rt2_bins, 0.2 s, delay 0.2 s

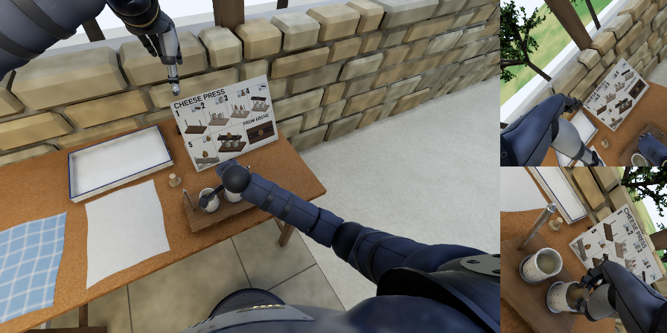R 515 -21 126, 10 -23 -97, 91 42 0, 16, tips 15 32 124, 21 63 125, 4 63 125, -13 57 122, -28 60 109. L 567 63 513, 0 0 -100, -100 0 0, 96, tips 15 12 123, 21 -106 124, 4 -106 125, -13 -107 122, -28 -104 102. Base. Camera 123 -13 755, 58 -11 -81, -19 -98 0

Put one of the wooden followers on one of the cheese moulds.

0 128 128 128 128 128 128 251 128 128 128 128 128 128 128 128 128 128 128 128 128 128 128 128 128 128 128 128 128 0 128 128 128 128 128 128 128 128 128 128 128 128 128 128 128 128 128 128
